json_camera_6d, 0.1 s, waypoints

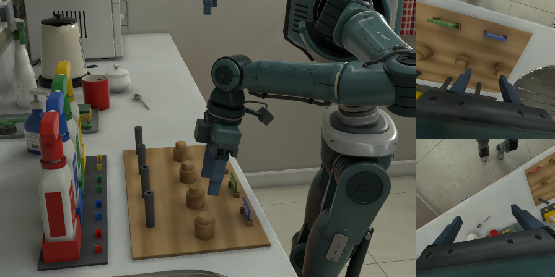R 7 -365 1535, 0 92 38, -14 38 -92, 110. L 4 77 1042, -19 92 35, 17 38 -91, 62. Base. Camera 569, 0 -92 -38
{"right": {"position": [0.007, -0.365, 1.535], "rotation": [0.991, 0.050, -0.126, -0.135, 0.380, -0.915], "gripper": 0.110}, "left": {"position": [0.004, 0.077, 1.042], "rotation": [0.967, 0.116, 0.227, 0.168, 0.377, -0.911], "gripper": 0.062}, "base": [0.000, 0.000, 0.000]}

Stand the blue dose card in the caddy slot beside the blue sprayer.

{"right": {"position": [0.007, -0.365, 1.535], "rotation": [0.991, 0.050, -0.126, -0.135, 0.380, -0.915], "gripper": 0.110}, "left": {"position": [0.004, 0.077, 1.042], "rotation": [0.967, 0.114, 0.230, 0.172, 0.378, -0.910], "gripper": 0.062}, "base": [-0.009, -0.002, 0.000]}
